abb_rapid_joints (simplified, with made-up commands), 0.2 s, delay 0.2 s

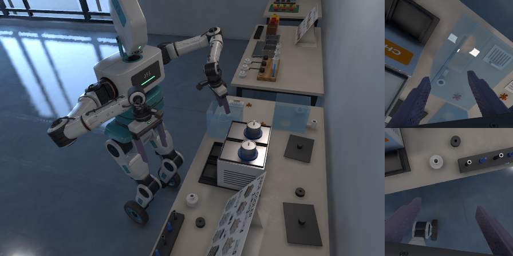R joints 103 64 -80 114 97 -103 56, 424 -301 1037, 15 -2 -99, -10 -100 0, 100. L joints 110 39 -107 109 89 -90 125, 465 216 949, 16 24 -96, -84 55 0, 68. Torso joints 336. Base. Camera 1040 -854 1809, -46 62 -63, 83 56 -6
T_ROB_R: MoveAbsJ [102.9,64.2,-79.8,114.2,97.1,-102.8,56.4], v10, fine, tool0;
T_ROB_R: g_MoveTo 99.6;
T_ROB_L: MoveAbsJ [109.7,38.9,-107.2,109.3,89.3,-90.1,125.0], v10, fine, tool0;
T_ROB_L: g_MoveTo 68.0;
Set_torso [336.1];
Set_base [0.0,0.0,0.0];

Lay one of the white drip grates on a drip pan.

T_ROB_R: MoveAbsJ [102.9,64.1,-79.8,114.2,97.1,-102.9,56.4], v10, fine, tool0;
T_ROB_L: MoveAbsJ [112.9,53.6,-110.6,111.6,88.6,-93.2,125.6], v300, fine, tool0;
